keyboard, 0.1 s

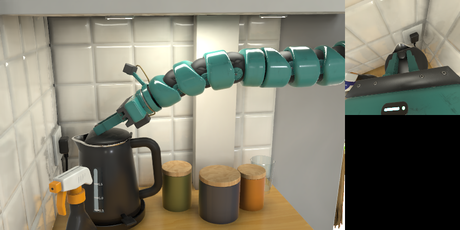R -174 252 796, -86 51 6, 7 0 100, 24. Camera 489, 0 27 96, 100 1 0

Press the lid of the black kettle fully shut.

> z10
